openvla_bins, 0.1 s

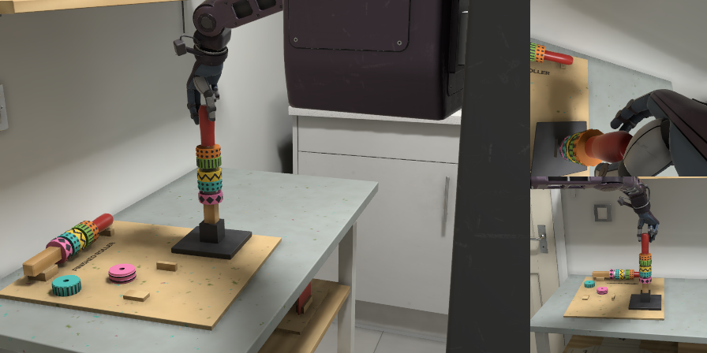R -118 -118 1296, 19 98 9, -49 1 87, 40, tips 13 13 104, 20 65 106, 6 66 105, -8 34 55, -18 33 50. Base. Camera 541, -2 -96 -29

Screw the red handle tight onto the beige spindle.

127 128 128 135 90 110 127 128 128 128 128 128 128 128 128 128 128 128 128 128 128 128 128 128 128
